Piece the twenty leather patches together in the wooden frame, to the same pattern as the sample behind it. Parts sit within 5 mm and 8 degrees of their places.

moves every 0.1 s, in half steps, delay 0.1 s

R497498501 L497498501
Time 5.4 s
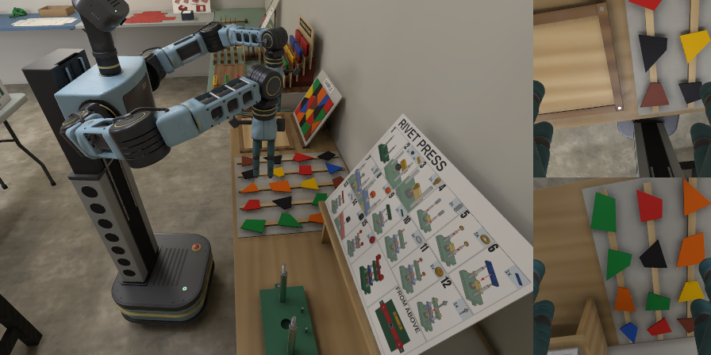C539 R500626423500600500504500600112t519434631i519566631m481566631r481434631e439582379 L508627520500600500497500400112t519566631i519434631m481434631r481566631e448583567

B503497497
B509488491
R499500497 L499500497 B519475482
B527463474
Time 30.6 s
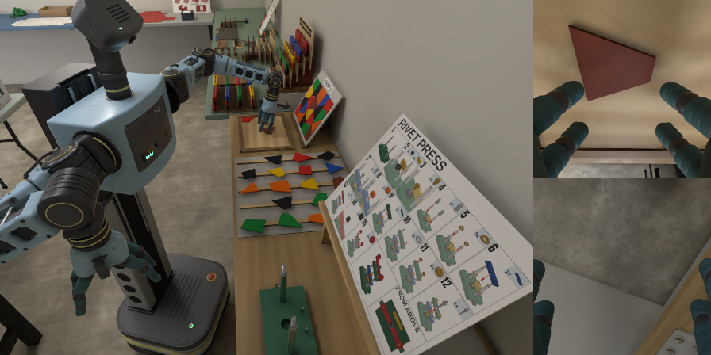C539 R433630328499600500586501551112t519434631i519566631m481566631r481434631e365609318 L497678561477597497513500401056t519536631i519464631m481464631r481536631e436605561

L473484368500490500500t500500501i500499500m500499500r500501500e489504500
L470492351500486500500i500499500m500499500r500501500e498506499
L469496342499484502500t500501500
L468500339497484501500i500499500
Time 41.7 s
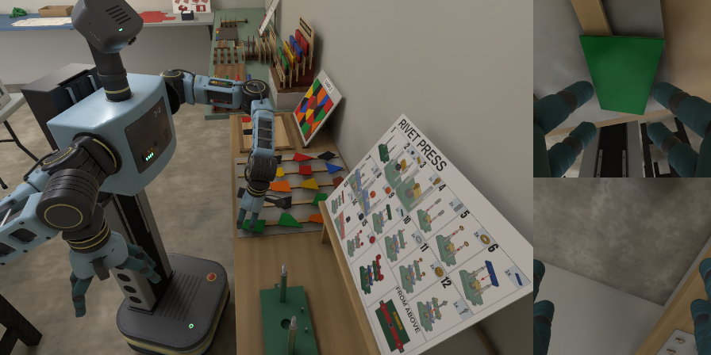C539 R433630327499600500586500551112t519434631i519566631m481566631r481434631e366610317 L487680415477597504483500401039t518528631i519473631m481473631r481527631e491610487

L502498501t500497499i500507498m500505499r500495499
L504500502t500497499i500507498m500503499r500497499
hold
L501496503
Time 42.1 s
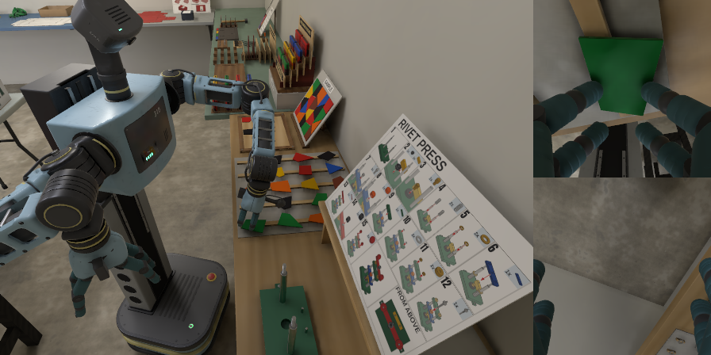C539 R433630327500600500586500551112t519434631i519566631m481566631r481434631e366610317 L487680415477597504483500401027t518522631i519478631m481481630r481519630e491610487

L499486506
L498474514
L495468546500506500500
L491472584500512500500
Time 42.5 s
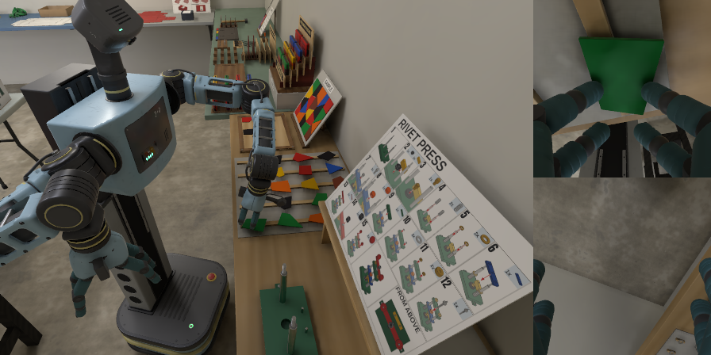C539 R433630327499600500586500551112t519434631i519566631m481566631r481434631e366610317 L487678416477597504483500401027t518522631i519478631m481482630r481518630e492609488

L489480624500522500500
L487488652500528500500
L486494669502536501500e472478643
L486498675502542501500
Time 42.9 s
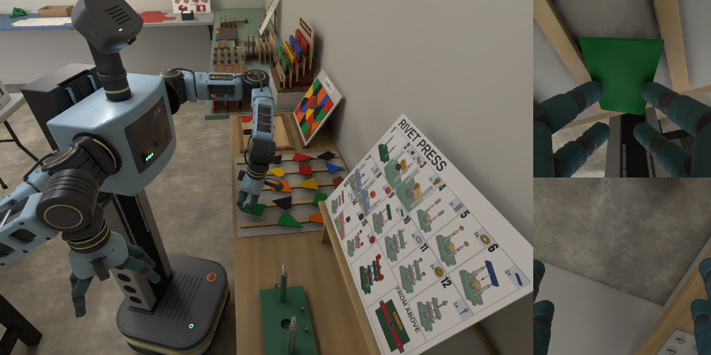C539 R433630327500600500586500551112t519434631i519566631m481566631r481434631e365610317 L486675432478597506474500404027t518522631i519478631m481482630r481518630e491606504

L485500677502546501500
L485500677501550503500
L485500677504552502500
L487500678504554502500
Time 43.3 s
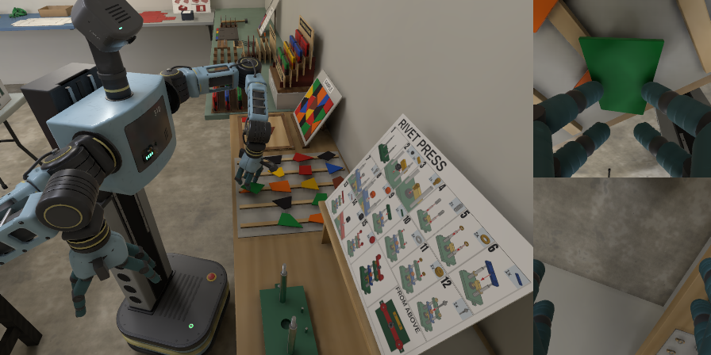C539 R433630327500600500586500551112t519434631i519566631m481566631r481434631e365609318 L484675461480597511451500413027t518522631i519478631m481482630r481518630e482603528

L487500678504554502500
L487500678502554501500
L486500675502554501500
L486500675502554501500
